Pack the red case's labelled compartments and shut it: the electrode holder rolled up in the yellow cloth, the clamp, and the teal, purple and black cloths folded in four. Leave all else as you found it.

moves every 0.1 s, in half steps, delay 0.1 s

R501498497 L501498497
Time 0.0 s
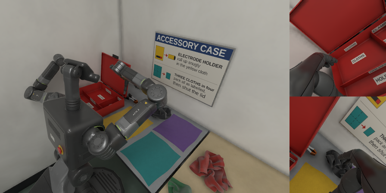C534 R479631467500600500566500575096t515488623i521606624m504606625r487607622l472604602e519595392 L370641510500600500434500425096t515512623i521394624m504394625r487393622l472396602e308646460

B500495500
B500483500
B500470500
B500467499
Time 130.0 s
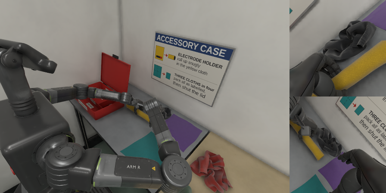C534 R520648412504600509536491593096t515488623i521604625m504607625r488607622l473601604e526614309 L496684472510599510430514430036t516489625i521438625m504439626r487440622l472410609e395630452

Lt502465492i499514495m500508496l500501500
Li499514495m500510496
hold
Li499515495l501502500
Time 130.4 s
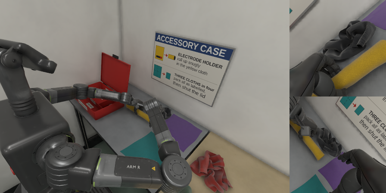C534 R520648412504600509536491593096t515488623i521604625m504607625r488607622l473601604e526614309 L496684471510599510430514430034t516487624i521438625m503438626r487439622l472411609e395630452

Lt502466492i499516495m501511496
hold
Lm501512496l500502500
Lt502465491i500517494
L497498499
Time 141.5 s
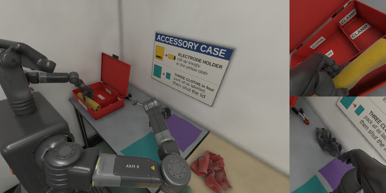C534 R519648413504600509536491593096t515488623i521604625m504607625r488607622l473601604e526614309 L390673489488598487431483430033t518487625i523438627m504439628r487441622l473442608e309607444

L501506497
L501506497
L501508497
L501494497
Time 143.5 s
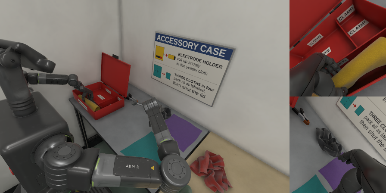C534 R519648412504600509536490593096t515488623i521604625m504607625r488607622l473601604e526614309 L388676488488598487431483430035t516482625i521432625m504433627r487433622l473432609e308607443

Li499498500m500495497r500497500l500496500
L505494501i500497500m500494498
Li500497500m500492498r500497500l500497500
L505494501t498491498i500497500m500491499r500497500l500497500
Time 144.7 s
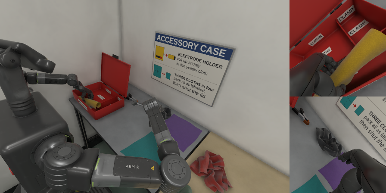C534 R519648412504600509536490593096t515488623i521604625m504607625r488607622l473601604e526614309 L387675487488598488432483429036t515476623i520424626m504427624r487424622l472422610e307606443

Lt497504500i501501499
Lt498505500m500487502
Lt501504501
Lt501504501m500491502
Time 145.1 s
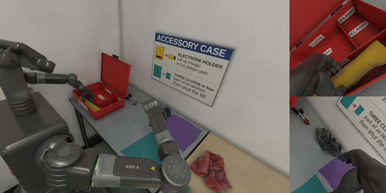C534 R519648412504600509536490593096t515488623i521604625m504607625r488607622l473601604e526614309 L388674487488599488431483429039t513478623i521425625m505423625r487424622l472422610e307606443

Lt502505501
Lt502505501m500492502
Lt502505501m499492502
L503504498t502499501i500502501m499498501r500504500l500502500
L503502498t502497500i500504500m499504500r500505500l500504500
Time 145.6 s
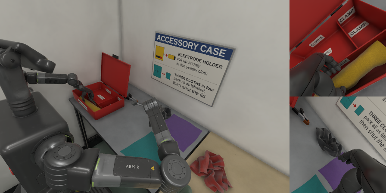C534 R519648412504600509536490593096t515488623i521604625m504607625r488607622l473601604e526614309 L388674488488599488431484430041t514480624i521425625m505424626r487424622l472422610e307606443

L504498500497502502500t501496500i500505500m500505500
L504492500t500494499m500502500l500503500
L502484499t501484496i499508498m500504498
L501474497t502476493i499512497m500506498
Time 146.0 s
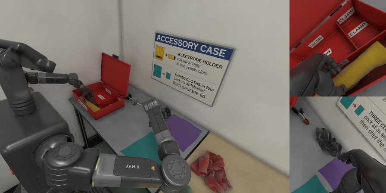C534 R519648413504600509536491593096t515488623i521604625m504607625r488607622l473601604e526614309 L388674488487598487431482430032t515475624i521430625m504427626r487429622l472426610e308607444

L502466499t500504501i500499501m500502500
L502456499t499513503
L501448497
L502440496
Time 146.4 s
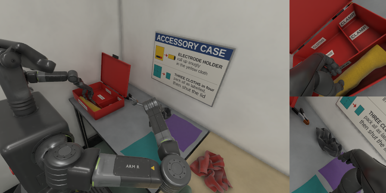C534 R519648413504600509536491593096t515488623i521604625m504607625r488607622l473601604e526614309 L388666488487598487431482430027t515473624i521431626m504430625r487429622l472427610e307605443

L507436496
L512436493504500495500
L514438489509500492500
L512448486511500491500
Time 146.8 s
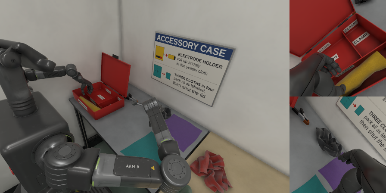C534 R519648413504600509536491593096t515488623i521604625m504607625r488607622l473601604e526614309 L390655487489599488430484430031t515477624i521430626m504430625r487429622l472427610e307604443

L512458486508498490500
L511472487506500491500
L510484489504500495500
L506492494
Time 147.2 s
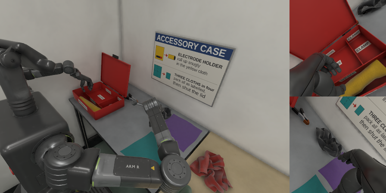C534 R519648413504600509536491593096t515488623i521604625m504607625r488607622l473601604e526614309 L393646485495600495430493429031t515477624i521430626m504430625r487429622l472427610e305603441

hold
hold
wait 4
L501500497
hold
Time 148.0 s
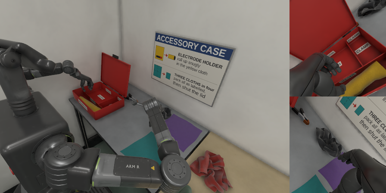C534 R519648413504600509536491593096t515488623i521604625m504607625r488607622l473601604e526614309 L393646485496600495430494429031t515477624i521430626m504430625r487429622l472427610e305603441

hold
hold
B504497500
B515490500
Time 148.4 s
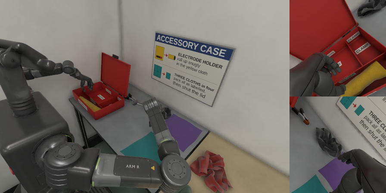C534 R519648413504600509536490593096t515488623i521604625m504607625r488607622l473601604e527614309 L393646485496600495430494429031t515477624i521430626m504430625r487429622l472427610e306603441

B529482500
L513498502501500502500 B539476500
B541474500
B537477500
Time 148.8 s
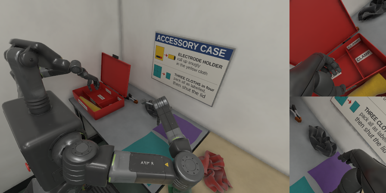C534 R538649418504600508537491593096t515488623i521604625m504607625r488607622l473601604e544614314 L412646490496600495430494429031t515477624i521430626m504430625r487429622l472427610e323603447

B526484500
hold
hold
hold
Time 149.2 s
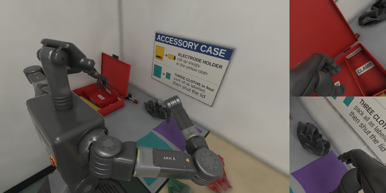C534 R546649420503600508536491593096t515488623i521604625m504607625r488607622l473601604e552614316 L420646492495600496430493429032t515477624i521430626m504430625r487429622l472427610e330603448

hold
hold
hold
hold
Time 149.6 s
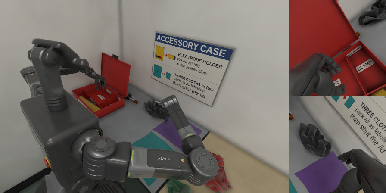C534 R544648420504600508536491593096t515488623i521604625m504607625r488607622l473601604e551614316 L418646492496600495430494429032t515477624i521430626m504430625r487429622l472427610e329603448

hold
hold
hold
hold
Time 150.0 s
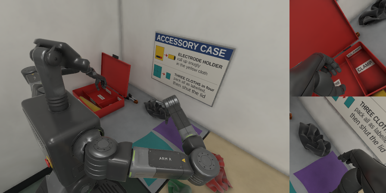C534 R544648420504600509536491593096t515488623i521604625m504607625r488607622l473601604e551614316 L418646492496600496430494429032t515477624i521430626m504430625r487429622l472427610e330603448

L514498492t500501500i500499499m500499500r500499500
L527498486503498501500t500502500i500497499m500498500r500498500l500498500
L543496479504496502500m500498500
L553496475504494502500t500503500i500497500m500497500r500498500l500497500
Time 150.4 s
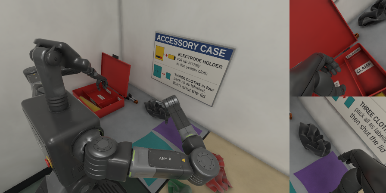C534 R544648420504600509536491593096t515488623i521604625m504607625r488607622l473601604e551614317 L421646490495600496431494428034t515478624i521429625m504429625r487428622l472426610e331604450

L561496470505492504500r500498500
L566496470507492503500t500503500i500497500m500497500r500497500l500497500
L568496466507492503500t500503500
L566498467507494503500t500503500i500497500m500497500r500497500l500497500
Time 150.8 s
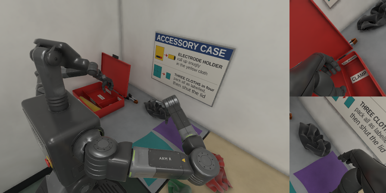C534 R544648420504600509536491593096t515488623i521604625m504607625r488607622l473601604e551614317 L434646485493600500435496424040t515481624i521425625m504425625r487425622l472423610e341608457

L566498467507494503500t500503500
L566496467504492502500i500498500m500497500r500497500l501498500
L566496467504492502500t500503500i500498500l501498500e586510530
L565498468507494503500i500497500m500497500r500497500l500497500
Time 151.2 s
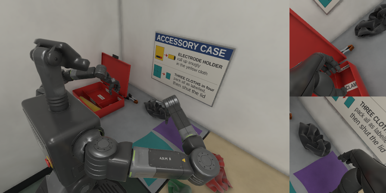C534 R544648420504600509536491593096t515488623i521604625m504607625r488607622l473601604e551614317 L448646478491600503439497421046t514484624i521423625m504422625r487422622l472420610e358613465

L566498470507494503500t501503500i500497500
L564498471507492503500m500498500r500498500l500498500
L562502479505492504500t500503500i500498500m500498500r500498500l500498500
L560508492505494504500t500502500
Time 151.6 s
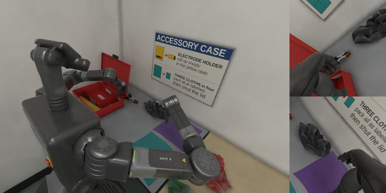C534 R544648420504600509536491593096t515488623i521604625m504607625r488607622l473601604e551614317 L462646473489599507443499418052t515487624i521420625m504420625r487419622l472417610e376615470

L558516507504494507500
L554522516505492509500
L554526528505492509500
L553528534503492510500e563500492
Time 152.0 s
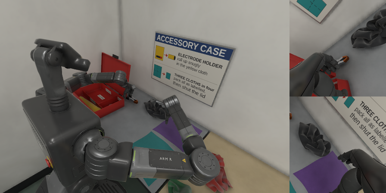C534 R544648420504600509536491593096t515488623i521604625m504607625r488607622l473601604e551614316 L474650475483598509448499415054t515488624i521419625m504419625r487418622l472416610e392616470

L552530536503492510500e562498491
L551528537505492509500
L547530539505492509500
L541532541505494509500
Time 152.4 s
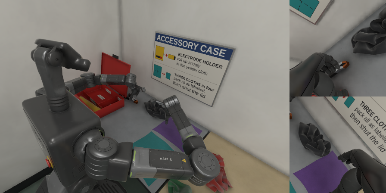C534 R544648420504600509536491593096t515488623i521604625m504607625r488607622l473601604e551614316 L485656483475596510453497412054t515488624i521419625m504419625r487418622l472416610e405617468

L530534545502494508500
L518534550501494506500
L504536553502496503500
L494536555501498502500
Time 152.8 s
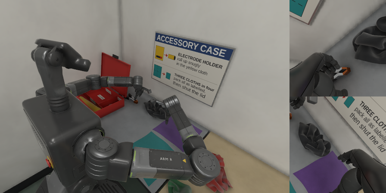C534 R544648420504600509536491593096t515488623i521604625m504607625r488607622l473601604e551614316 L491663493469595510458495409054t515488624i521419625m504419625r487418622l472416610e415618465

L491534555501498502500
L491532550501496502500
L492526540
L493518530
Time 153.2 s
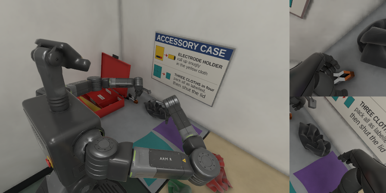C534 R544648420504600509536491593096t515488623i521604625m504607625r488607622l473601604e551614316 L489672505467594509460495409054t515488624i521419625m504419625r487418622l472416610e417621463

L495506515
L496500505
hold
hold
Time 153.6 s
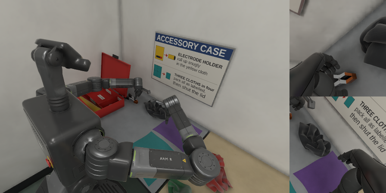C534 R544648420504600509536491593096t515488623i521604625m504607625r488607622l473601604e551614316 L489673507467594509460495409054t515488624i521419625m504419625r487418622l472416610e417621463

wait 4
L497496499
hold
hold
L497498499
hold
L497500499
L495504503
L494506506
L492506507
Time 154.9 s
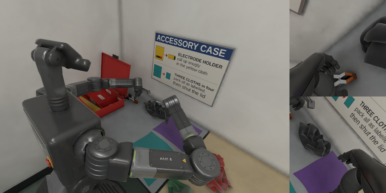C534 R544648420504600509536491593096t515488623i521604625m504607625r488607622l473601604e551614316 L488673507467594509460495409054t515488624i521419625m504419625r487418622l472416610e416622463

L494506506
L493508504501498502500e502496499
L493508504
L494506506500500500500
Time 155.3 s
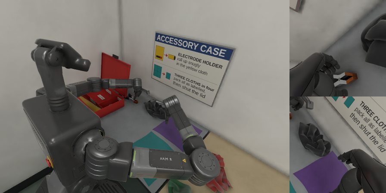C534 R544648420504600509536491593096t515488623i521604625m504607625r488607622l473601604e551614316 L487675509466594510461495408054t515488624i521419625m504419625r487418622l472416610e416621463

L494506506
L494506506
L493506504
L491508505
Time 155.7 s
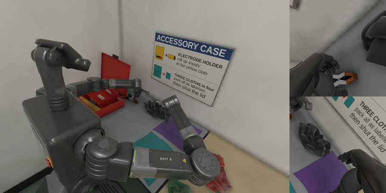C534 R544648420504600509536491593096t515488623i521604625m504607625r488607622l473601604e551614316 L486677510466594509460495408054t515488624i521419625m504419625r487418622l472416610e416622463

L492508507
L494508506
L496506505
L495506503
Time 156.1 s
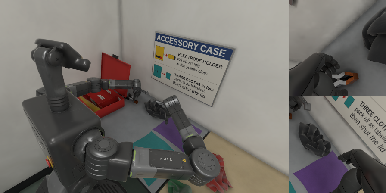C534 R544648420504600509536491593096t515488623i521604625m504607625r488607622l473601604e551614316 L485679511466594509460495408054t515488624i521419625m504419625r487418622l472416610e415623463

L493506504
L493508504
L494508506
L496508505
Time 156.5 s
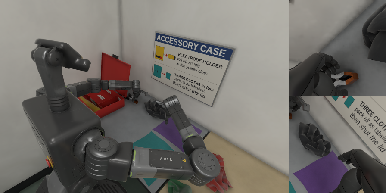C534 R544648420504600509536491593096t515488623i521604625m504607625r488607622l473601604e551614316 L484681512466594509460495408054t515488624i521419625m504419625r487418622l472416610e415624463

L495506503
L494508501
L492508502
L494510501
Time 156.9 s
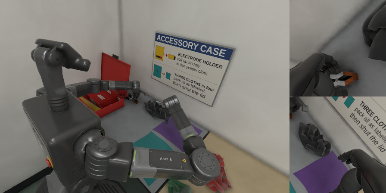C534 R544648420504600509536491593096t515488623i521604625m504607625r488607622l473601604e551614316 L484683513466594509460495408054t515488624i521419625m504419625r487418622l472416610e414625463

L495508503
L497508502
L495508503
L494508501
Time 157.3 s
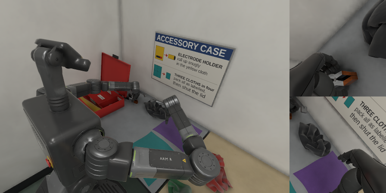C534 R544648420504600509536491593096t515488623i521604625m504607625r488607622l473601604e551614316 L483685514466594509460495408054t515488624i521419625m504419625r487418622l472416610e414626463

hold
L496502500r501500500
Li500499501
hold
L497498499500500500500
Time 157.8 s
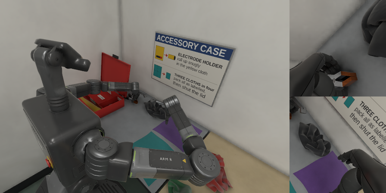C534 R544648419504600509536491593096t515488623i521604625m504607625r488607622l473601604e551614316 L483686514467594510460495408054t515488624i521419625m504419625r488418622l472416610e414626463

hold
hold
L497500499i500498500
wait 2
L497498499498498501500t500498500i500501500m500502500r499502500
Lt500496500i500502500m500501500r499506500l500506500
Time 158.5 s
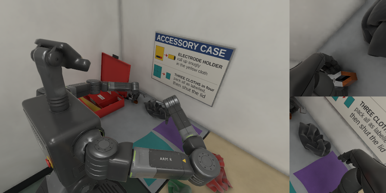C534 R544648420504600509536491593096t515488623i521604625m504607625r488607622l473601604e551614316 L483686514467594510460495408054t515488624i521419626m504419625r488418622l472416610e414626463

Lt501487499i500507499m500503499
L499498498500500500500t501487498i500507499m500503499r500502500
Lt500491499m500503500r500502500l500503500
Lt500493499i500505500m500504500l500505500
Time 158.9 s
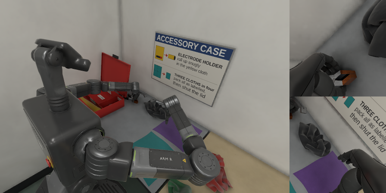C534 R544648420504600509536491593096t515488623i521604625m504607625r488607622l473601604e551614316 L483686515466594509461495408039t516477623i521425625m504422624r487421622l472422610e414626463

Lt500493499i500505500m500505500
Lt500492499i500506500m500505500l500504500
Lt500491498i500506499m500505499r501503499l500504500
Lt500490498i500507499m500505500l500504500
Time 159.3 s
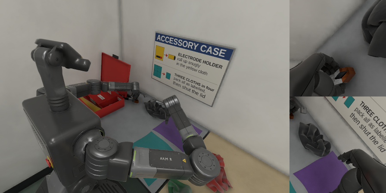C534 R544648420504600509536491593096t515488623i521604625m504607625r488607622l473601604e551614316 L483686514466594509461495408030t516473623i521429625m504427625r487422622l472428610e414626463

L497498499t501488497i500508498
Lt501487497i499509498m500504499r500502500
Lt501485496i499510498m500505499l501502500
Lt501484496
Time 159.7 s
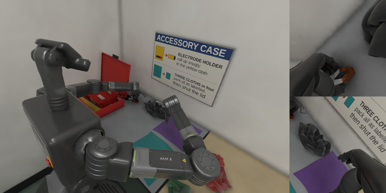C534 R544648420504600509536491593096t515488623i521604625m504607625r488607622l473601604e551614316 L483686514466594509461495408028t516473623i521430625m504429625r488423621l472431610e414626463

Lt501483496i500511498m501506499r500502500
Lt501482495i500512497
Lt501481494i500514497m501507498r500503500l500501500
Lt501479493i500515496m500508498
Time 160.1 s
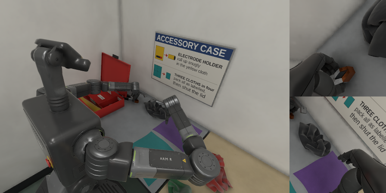C534 R544648420504600509536491593096t515488623i521604625m504607625r488607622l473601604e551614316 L483686514466594509461495408028t516472623i521430625m504429625r488424622l473432610e414626463

hold
Lt501477492i500516496r500503500l500501500
Lt501475492
hold
hold
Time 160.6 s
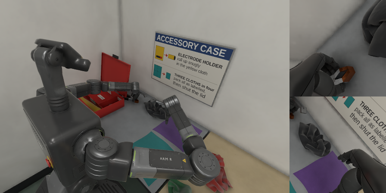C534 R544648420504600509536491593096t515488623i521604625m504607625r488607622l473601604e551614316 L483686514466594509461495408027t516472624i521430625m504430625r488425622l473433610e414626463

hold
hold
L503488493
L509474488
L517460482
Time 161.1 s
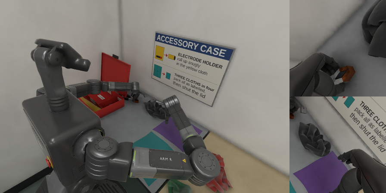C534 R544648420504600509536491593096t515488623i521604625m504607625r488607622l473601604e551614316 L483685514466594509461495408027t516471624i521430625m504429626r488425622l473433610e415625463

L522454475t501476491i499517495m500509497r500503499
L529454466500502500500r500504499
L532458460500504500500
L535464453
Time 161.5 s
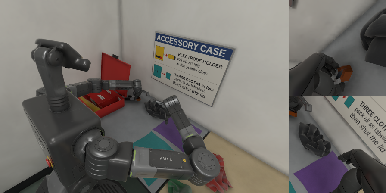C534 R544648420504600509536491593096t515488623i521604625m504607625r488607622l473601604e551614316 L488678509467594509460495408026t516471624i521430625m504429626r488429621l473433610e417623463

L538472447500502500500r500502500
L540474446500502500500
L540474446500504500500e534486487
L538472447r500502500
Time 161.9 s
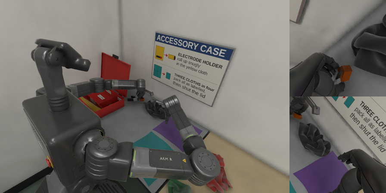C534 R544648420504600509536491593096t515488623i521604625m504607625r488607622l473601604e551614316 L497671498467594510458495409026t516471624i521430625m504429626r488432621l473433610e424621460

L536474448500504500500
L531474446500504500500
L520474448501506502500r500502500
L502476450500514500500
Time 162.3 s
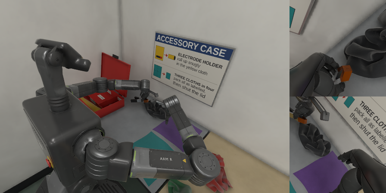C534 R544648420504600509536491593096t515488623i521604625m504607625r488607622l473601604e551614316 L504666487468594511455495411026t516471624i521430625m504429626r488434621l473433610e429619457

L484478451499524498500
L469480453499528498500r500502500
L463478454498530501500e450494525
L462478453498530501500e452492524
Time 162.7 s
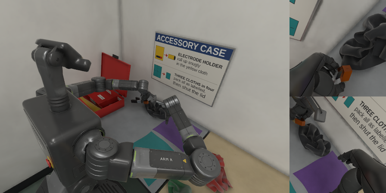C534 R544648420504600509536491593096t515488623i521604625m504607625r488607622l473601604e551614316 L501662477471594516441495419026t516471623i521430625m504429626r488436621l473433610e421619462

L462476453497530499500e452494522
L462480453497530499500r500502500e453498519
L460478454497530499500e455494515
L460478454498530501500
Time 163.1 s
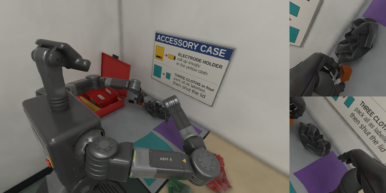C534 R544648420504600509536491593096t515488623i521604625m504607625r488607622l473601604e551614316 L494658467475595521425495435026t516471623i521430625m504429626r488438621l473433610e411618466

L461476455500530500500
L463480457499530498500
L460482461497528499500
L456484473498528501500
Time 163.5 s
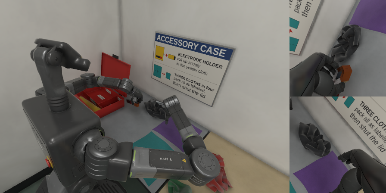C534 R544648420504600509536491593096t515488623i521604625m504607625r488607622l473601604e551614316 L487655459481595525413495450026t516471623i521430625m504429626r488438621l473433610e404617468

L453484484498530501500
L449488496497530499500
L445490503497530499500
L444492508498528501500
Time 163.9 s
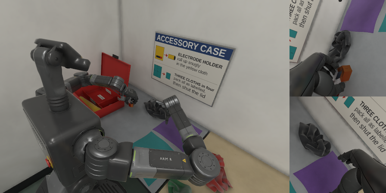C534 R544648420504600509536491593096t515488623i521604625m504607625r488607622l473601604e551614316 L477652456487595528404495472026t516471623i521430625m504429626r488438621l473433610e387616470

L444492508498530501500
L446492507497530499500
L446490507499530498500e418482489
L445492510500530500500e419480486
